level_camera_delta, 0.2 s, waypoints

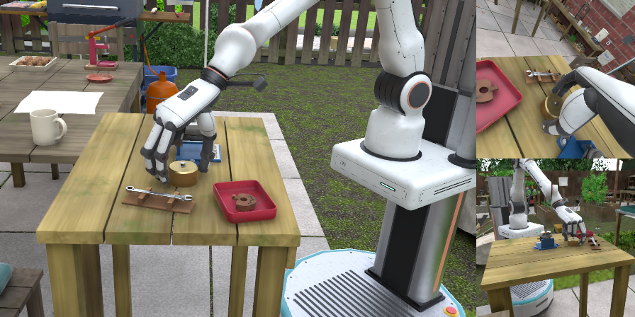R -94 447 943, -2 100 -1, -81 -2 -58, 81, tips 21 15 176, 34 118 178, 9 118 178, -14 57 94, -30 56 85. Base. Camera 477, 2 40 91, 100 -6 0

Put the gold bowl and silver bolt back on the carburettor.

R500500500500500500494t500506500i500495500m500495500r500500500l501500500 B500500500
